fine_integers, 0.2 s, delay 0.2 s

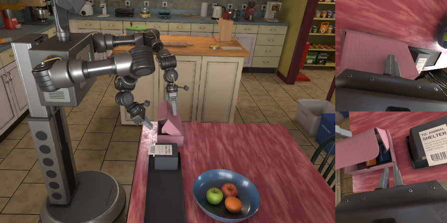R 464 -94 123, 59 10 -80, 3 -99 -10, 12. L 593 19 144, 15 -42 -90, 2 -91 42, 0. Base. Camera 552 -1214 832, 0 88 -48, 100 2 3
46436,-9391,12315,-28867,17,-9522,1206,59333,1891,14356,26985,705,1948,0,0,0,0

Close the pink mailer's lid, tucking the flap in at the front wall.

46678,-2032,13564,-28865,320,-6854,7,58138,1912,12954,26984,705,1907,0,7,0,-5
